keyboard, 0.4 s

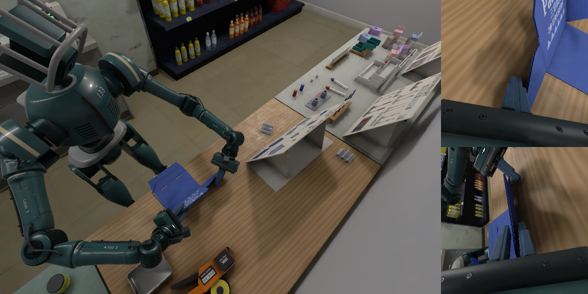R -155 783 258, 28 53 80, 53 61 -59, 15. L -26 844 395, -36 71 -60, -86 -1 50, 0. Base. Camera 866, -1 82 57, 100 2 0

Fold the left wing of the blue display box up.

R> x15
